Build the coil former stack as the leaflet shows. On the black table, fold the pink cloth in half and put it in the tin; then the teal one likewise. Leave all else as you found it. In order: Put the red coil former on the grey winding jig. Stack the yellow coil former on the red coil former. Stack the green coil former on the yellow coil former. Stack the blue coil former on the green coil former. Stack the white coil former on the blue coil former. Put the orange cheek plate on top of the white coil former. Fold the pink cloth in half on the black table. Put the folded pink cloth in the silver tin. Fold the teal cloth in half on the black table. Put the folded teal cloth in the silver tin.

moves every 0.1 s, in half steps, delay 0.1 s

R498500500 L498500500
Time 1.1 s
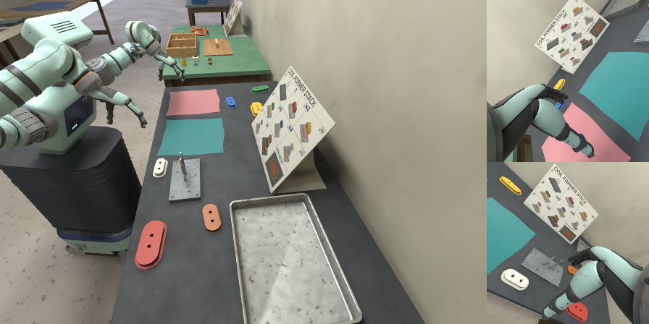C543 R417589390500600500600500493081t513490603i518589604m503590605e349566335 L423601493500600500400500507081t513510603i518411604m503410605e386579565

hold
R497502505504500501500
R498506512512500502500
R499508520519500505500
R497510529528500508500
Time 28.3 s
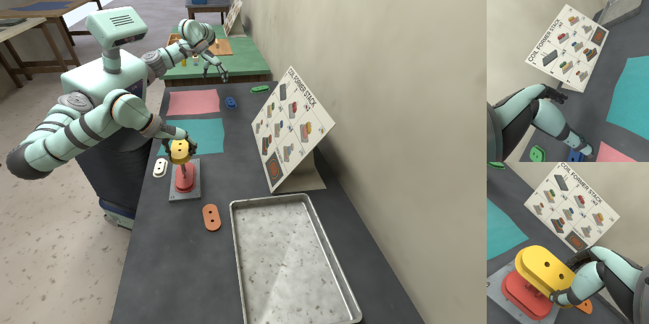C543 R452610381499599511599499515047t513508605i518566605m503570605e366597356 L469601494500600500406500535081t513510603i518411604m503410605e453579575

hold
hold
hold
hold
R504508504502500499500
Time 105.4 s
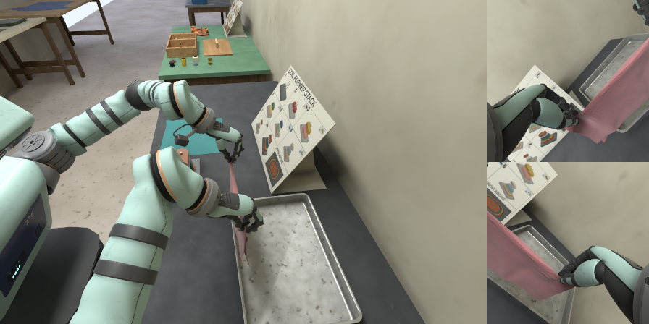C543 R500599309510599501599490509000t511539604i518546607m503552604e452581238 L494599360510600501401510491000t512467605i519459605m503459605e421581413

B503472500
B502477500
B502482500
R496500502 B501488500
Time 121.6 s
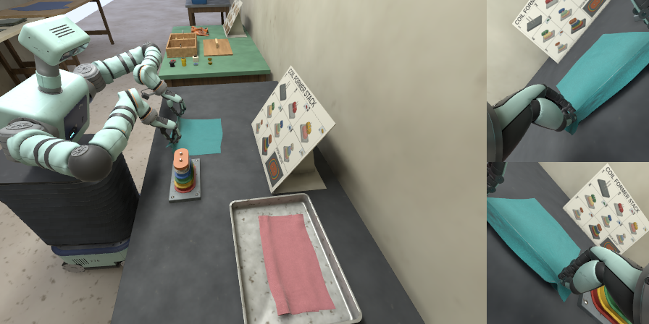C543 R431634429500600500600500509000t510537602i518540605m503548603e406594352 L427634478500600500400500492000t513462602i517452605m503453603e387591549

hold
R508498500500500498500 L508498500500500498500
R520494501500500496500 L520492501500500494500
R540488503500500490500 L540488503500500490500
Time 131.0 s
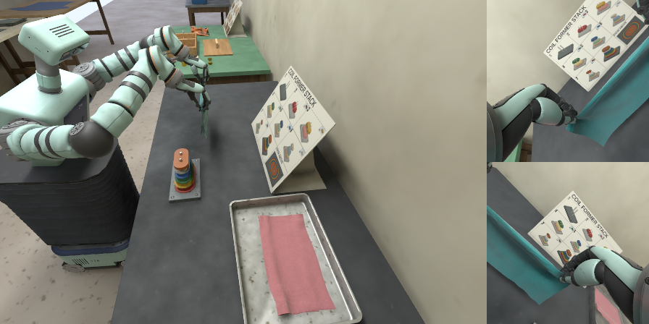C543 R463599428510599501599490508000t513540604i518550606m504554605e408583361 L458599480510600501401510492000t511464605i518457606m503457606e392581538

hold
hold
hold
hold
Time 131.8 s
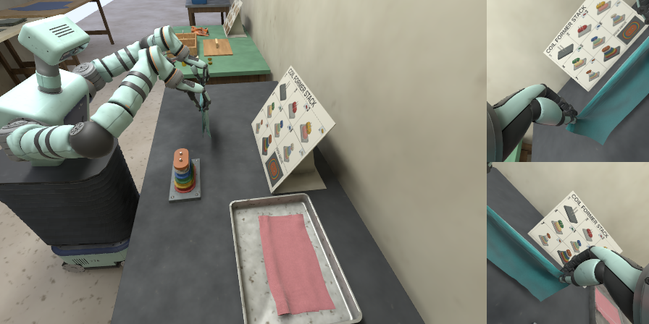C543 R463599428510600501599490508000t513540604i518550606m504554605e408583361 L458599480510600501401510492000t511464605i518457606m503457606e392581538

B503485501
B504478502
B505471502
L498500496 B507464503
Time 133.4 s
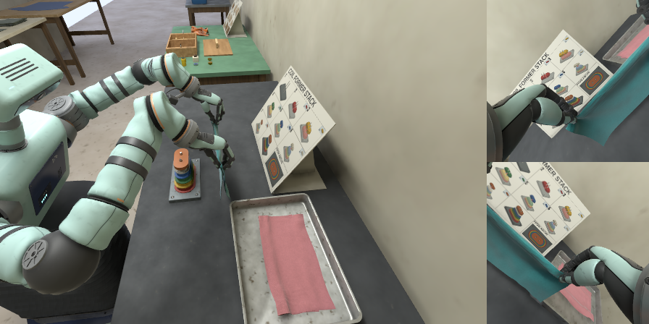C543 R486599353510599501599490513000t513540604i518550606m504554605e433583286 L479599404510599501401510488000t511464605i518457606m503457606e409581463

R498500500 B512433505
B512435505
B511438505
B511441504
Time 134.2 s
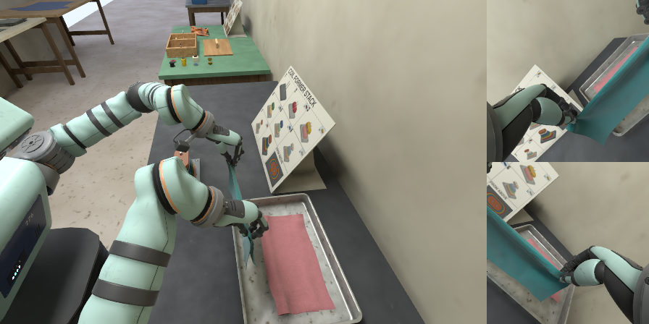C543 R502599306510600502598490515000t513540604i518550606m504554605e451583237 L494599357510600502402510485000t511464605i518456606m503457606e423581413

B506467502
B505473502
B503480502
B502487501
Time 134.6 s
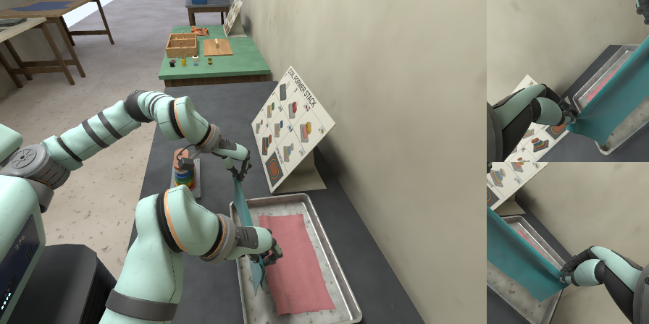C543 R507599294510600502598490516000t513540604i518550606m504554605e457583223 L498599345510600502402510484000t511464605i518456606m503457606e427581399

B501494500
hold
hold
hold
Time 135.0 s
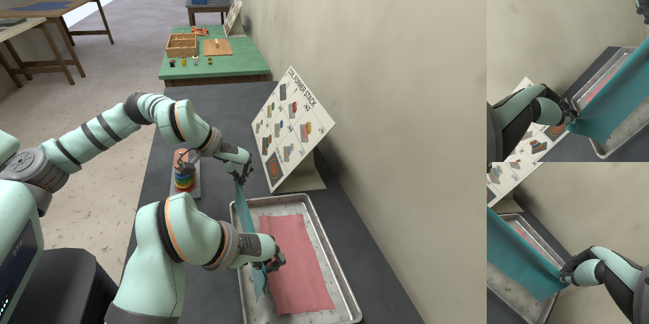C543 R507599292510600502598490516000t513540604i518550606m504554605e458583220 L499599343510600502402510484000t511464605i518456606m503457606e428581395

hold
hold
hold
hold
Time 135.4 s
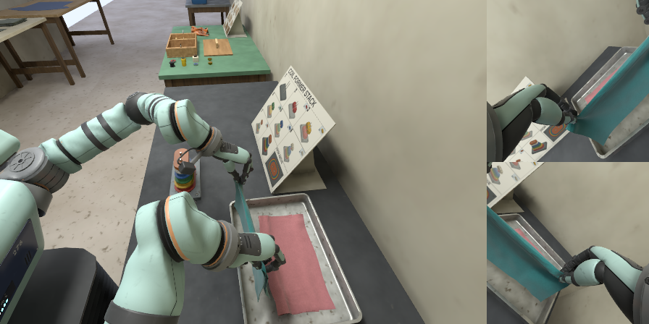C543 R507599292510600502598490516000t513540604i518550606m504554605e458583220 L499599343510600502402510484000t511464605i518456606m503457606e428581396

hold
R510500499500500496500 L510500501500500496500
R526502499500500492500 L528502500500500492500
R552506501503500486500 L552506499503500486500
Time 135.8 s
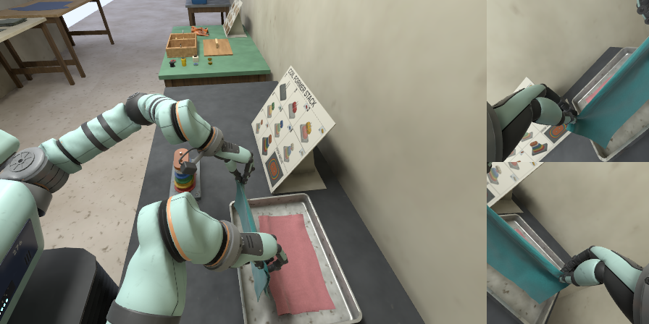C543 R509599292512599502598488516000t513540604i518550606m504554605e458583220 L501599344512599502402512484000t511464605i518457606m503457606e428581395

R574506502505502480500 L576508502505502480500
R588508501503502474500 L592508503503502476500
R594510501504502472500 L596510501504500472500
R592520501504500470500 L592520501504500470500
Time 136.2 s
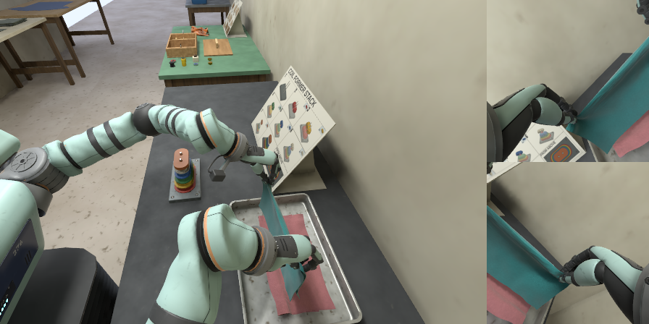C543 R527601292526596504595474515000t513540604i518550606m504554605e460589224 L519601344526597504405526485000t511464605i518457606m503457606e433587390

R580532502506500470500 L582532503506502470500
R550552501505500474500 L552554503503502474500
R518570501503500480500 L518572501503500480500
R486570497500500492500e497538478 L486570497500500492500e493538522
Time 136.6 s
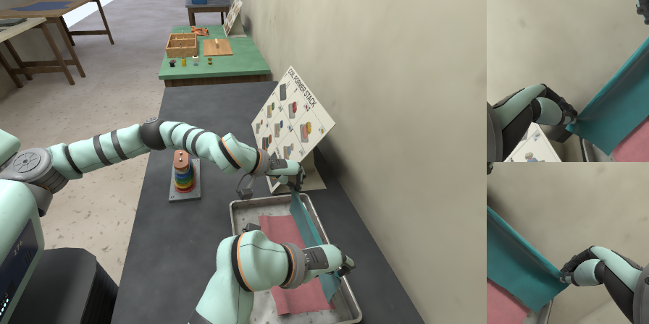C543 R542610293543590507589456514000t513540604i518550606m504554605e462597227 L534610345543590507411543487000t511464605i518457606m503457606e438595385

R464564494500500504500e495526474 L464564494500500502500e489526525
R454558493499500510500e495522476 L454558493497500510500e489522523
R452558493497500514500 L452558493497500514500e489522519
R456554494497500516500 L456554494499500514500e491518516
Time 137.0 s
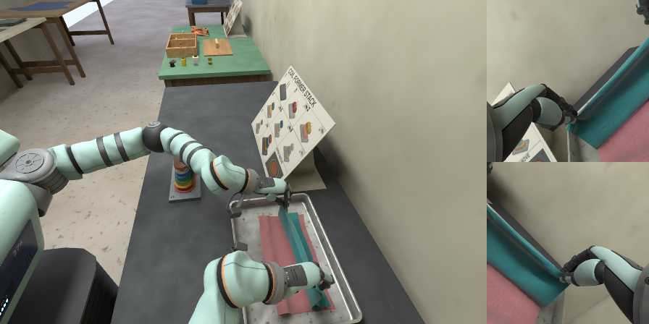C543 R535624292541591506590459514000t513540604i518550606m504554605e461604221 L527624343541591506410541487000t511464605i518457606m503457606e435602390

R460550494497500514500 L458550494497500516500
R464546494497500514500 L464544496497500514500
R468538496499500514500 L470538496499500512500
R474530497499500510500 L474532497499500510500
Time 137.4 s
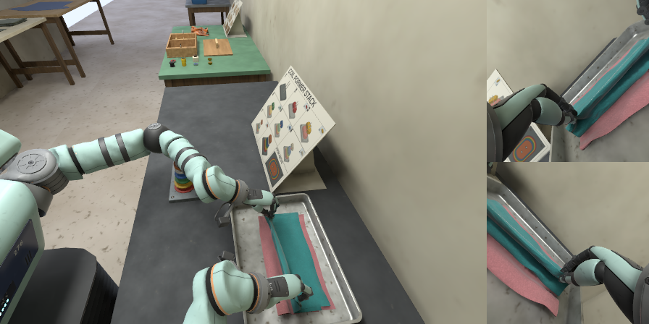C543 R526635291531595505594469514000t513540604i518550606m504554605e460608217 L518635342531595505406532486000t511464605i518457606m503457606e433606393

R480524495498500508500t502521490i498485494 L480524497500500508500
Rt501512495i499490496m500497499 L490512499500500506500t503484494i499509496m500503497
R496502500t500494500i500500499m500502500 L496502500t502502499i500495500m500493499
R498498500t501485500i500507500m500505501 Lt502515500i500486501m500488500
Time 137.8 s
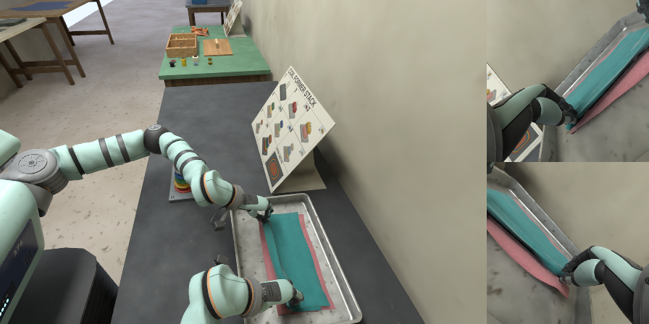C543 R523639290526596504595473515000t513540604i518551606m504554605e459610216 L515639342526596504405527486000t511464605i518456606m503456606e433607394

Rt500482500i500509500 Lt502518499i500486499m500487499
Rt500482499 Lt501516499i500487499m500489500
Rt499490500i500504500 Lt500507499i500494499m500494500
Ri500501500 Lt500502500i500498500
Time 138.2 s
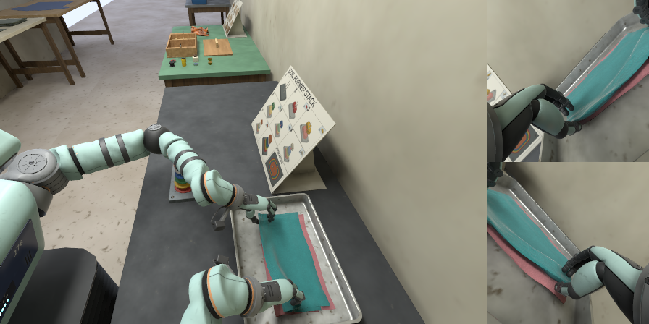C543 R523639290526596504595473515024t513522604i518559605m504558606e459610216 L515639342526596504405526486025t513479604i518442605m503442605e433607394

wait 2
Rt500501500
R498494500 L496494500
R496484500 L496484500
R490466497t500495500i500505500m500506500 L490466497t500505500i500495500m500495500
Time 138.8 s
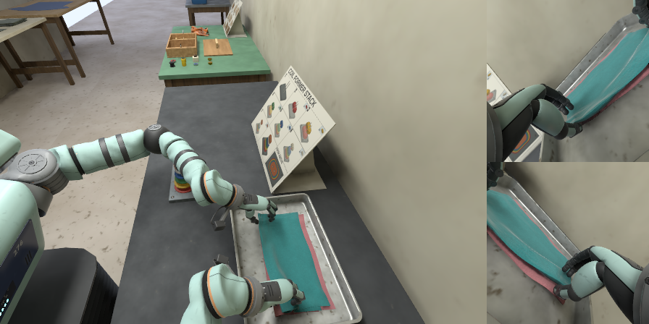C543 R523638290526596504595473515026t513520604i518559605m504558606e459609216 L515638342526596504405526486027t513480604i518441605m503441605e433607394

R482448497500500502500t500489500i500510500m500511500 L482448497498500502500t500511500i500489500m500489500
R464440496500500506500t500484500i500515500m500516500 L464440496498500506500t500516500i500484500m500484500
R442440493499500510500t500482500i500517500m500518500 L442442491499500510500t500519500i500482500m500482500e489454511
R427448488497500514500t500483500i500518500m500518500 L426448490499500514500t500519500i500482500m500482500
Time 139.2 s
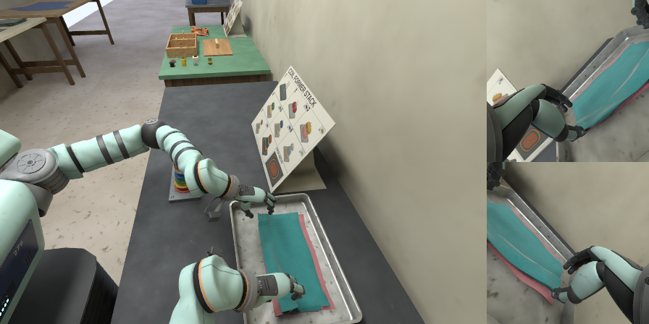C543 R519628289524597504596475515044t513511605i518568606m504568606e459604215 L511628341524597503404524486045t513489605i518432606m503431605e432602395

R419454487497500518500t500484498i500515498m500516499 L419452487497500518500t500516499m500485500
R414458489497500518500 L415458487497500518500i500491498
R415458487497500518500 L415460487499500518500
R419460487497500518500i500503499 L419460487499500518500m500498500
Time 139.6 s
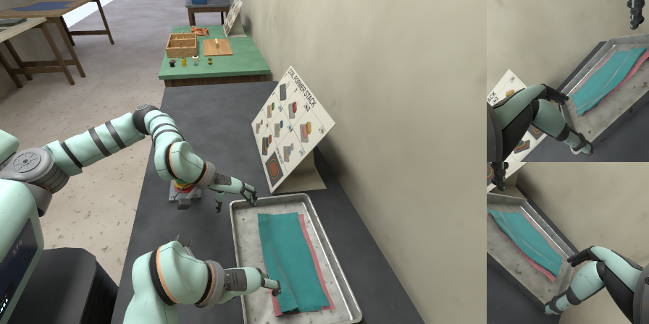C543 R501618287514599502598486515081t512492604i518586605m504588605e457594211 L494618339514599502402514486081t513509604i518414605m503412606e428591399

R425464488497502518500 L425464488497500518500
R440472491497500514500t500499500 L440472491497500514500
R462482496497500510500 L462482496499500510500
R478492499 L480490497
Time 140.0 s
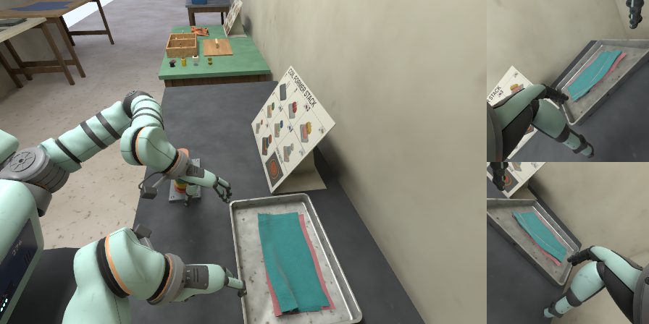C543 R485610284503600500599497515081t512490603i518588605m504590605e454584208 L478610336503600500401503486081t513510603i518413605m503410606e424582400

R490496497
hold
L496500500
hold
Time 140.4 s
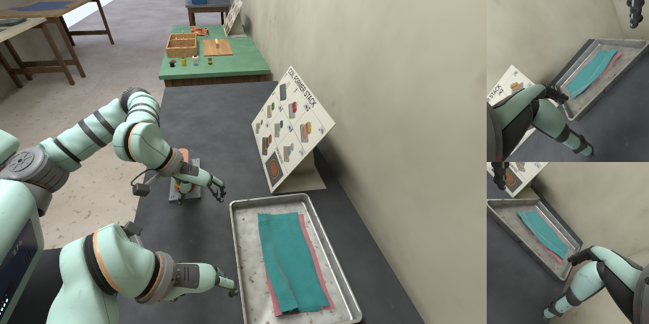C543 R483609284500600500599500515081t512489603i518588605m504590605e453582208 L475609336500600500401500486081t513510603i518413605m503410606e423580400

L498500500
hold
hold
hold
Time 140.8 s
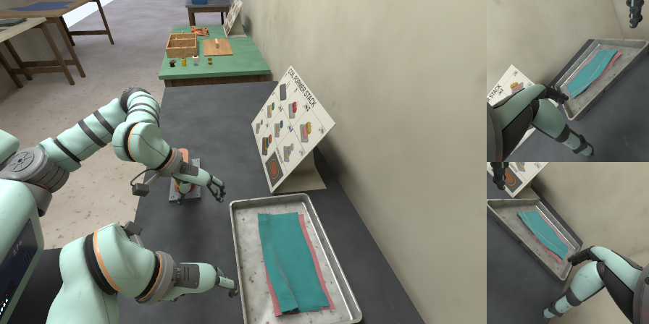C543 R483609284500600500599500515081t512489603i518588605m504590605e453582208 L475609336500600500401500486081t513510603i518413605m503410606e423580400

hold
hold
hold
hold
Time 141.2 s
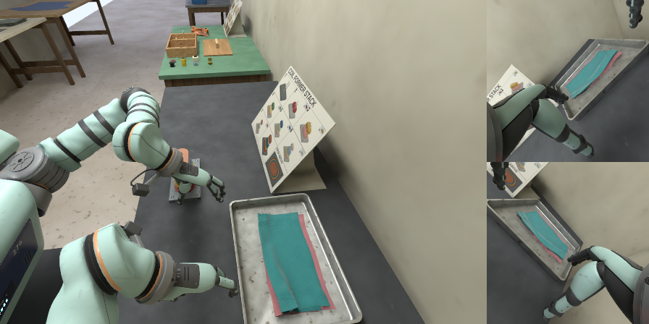C543 R483609284500600500599500515081t512489603i518588605m504590605e453582208 L475609336500600500401500486081t513510603i518413605m503410606e423580400

hold
hold
hold
hold
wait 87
done
